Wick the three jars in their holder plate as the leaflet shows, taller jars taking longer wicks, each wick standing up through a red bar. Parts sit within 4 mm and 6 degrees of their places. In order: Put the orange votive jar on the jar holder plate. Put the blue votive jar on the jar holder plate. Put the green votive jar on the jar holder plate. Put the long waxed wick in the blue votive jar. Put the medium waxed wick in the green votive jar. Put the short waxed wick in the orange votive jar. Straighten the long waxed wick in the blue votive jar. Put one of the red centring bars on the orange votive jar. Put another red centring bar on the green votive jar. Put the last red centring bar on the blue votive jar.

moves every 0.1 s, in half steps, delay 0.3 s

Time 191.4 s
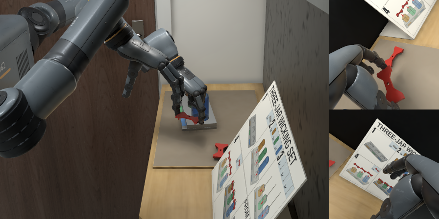C526 R486615510501600500599499488096t517487622i529606623m506607625r482607621e431591431 L508663578500600500419500558045t517495624i527411625m506456566r487458559e430597660

L512456564501536503500
L512458564499536502500
L510462564499538502500
L510464564501538503500
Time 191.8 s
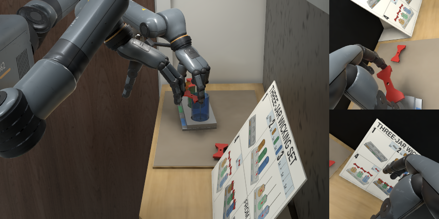C526 R486615510501600500599499488096t517487622i529606623m506607625r482607621e431591431 L511653593501600500436500577045t517495624i527411625m506455565r487458558e424588661

L510472564501536503500
L512478564500536500500
L512492564500536500500
L511508562501534503500e530514488
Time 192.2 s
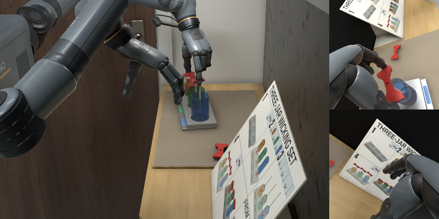C526 R486615510501600500599499488096t517487622i529606623m506607625r482607621e431591431 L513644606501600500459501591045t517495624i527411625m506455565r487458558e424587661

L507526548501526503500e528516489
L505540532502518501500
L502542518502510501500
L502530507
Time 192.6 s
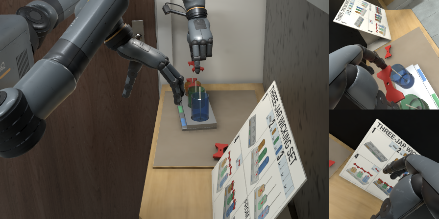C526 R486615510501600500599499488096t517487622i529606623m506607625r482607621e431591431 L516642620501600499484501599045t517495624i527411625m506455565r487458558e429589660

L499516502502500501500
hold
hold
hold
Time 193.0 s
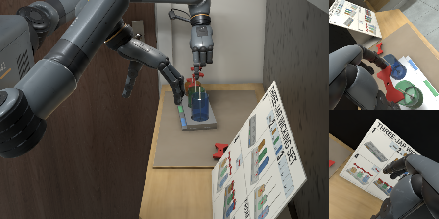C526 R486615510501600500599499488096t517487622i529606623m506607625r482607621e431591431 L517650625500600499493501600045t517495624i527411625m506455565r487458558e432593659

L498508499500498500500
L496516500500496500500
L496522500
L496522500500498500500
